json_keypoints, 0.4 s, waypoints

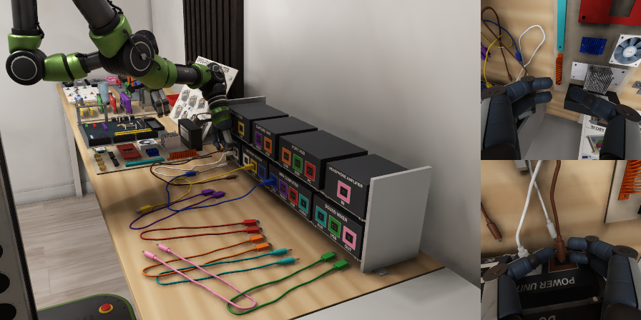R 562 9 832, 11 8 -99, 2 100 9, 19, tips 0 -18 129, 12 17 131, -12 19 130. L 409 160 924, 17 -25 -95, 5 97 -25, 23, tips 0 21 129, 12 -19 130, -12 -19 131. Base. Camera 51 -1211 1305, 39 85 -36, 91 -42 0
{"right": {"points": [549.0, -1.3, 950.7, 561.7, -10.7, 830.2, 562.5, 28.3, 833.6], "thumb": [0.0, -17.9, 128.6], "index": [11.5, 17.3, 131.0], "middle": [-11.5, 19.3, 130.4]}, "left": {"points": [387.9, 190.4, 1038.4, 409.8, 181.2, 918.8, 407.7, 139.6, 929.3], "thumb": [0.0, 20.6, 129.4], "index": [11.5, -19.5, 130.2], "middle": [-11.5, -19.3, 130.6]}, "base": [0.0, 0.0, 0.000]}

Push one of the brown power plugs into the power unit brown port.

{"right": {"points": [547.2, 1.8, 948.0, 556.3, -10.6, 827.3, 556.5, 28.8, 829.8], "thumb": [0.0, -18.4, 128.7], "index": [11.5, 16.7, 130.9], "middle": [-11.5, 17.5, 130.5]}, "left": {"points": [387.8, 190.4, 1038.4, 409.7, 181.4, 918.8, 407.6, 139.4, 929.4], "thumb": [0.0, 20.7, 129.3], "index": [11.5, -20.5, 130.1], "middle": [-11.5, -19.4, 130.5]}, "base": [0.1, 0.0, 0.000]}
